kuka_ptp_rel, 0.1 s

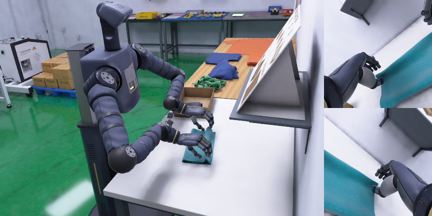R joints 44 50 -92 129 -25 -80 95, 466 -150 845, 51 0 -86, 86 2 51, 31, tips 15 24 124, 21 69 125, 4 69 125, -13 70 122, -28 72 109. L joints 45 40 -94 128 -25 -85 89, 457 85 845, 51 0 -86, -86 11 -51, 30, tips 15 -24 124, 21 -69 125, 4 -70 125, -13 -70 122, -28 -72 109. Torso joints 683. Base. Camera 573 -1215 1575, -23 88 -42, 97 22 -8

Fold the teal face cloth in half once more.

R: PTP_REL {A1 1.58, A2 -0.07, A3 0.19, A4 0.23, A5 4.15, A6 0.12, A7 -1.38}
R: GRIP(30.4)
L: PTP_REL {A1 1.24, A2 0.29, A3 0.77, A4 0.31, A5 4.23, A6 0.74, A7 -0.76}
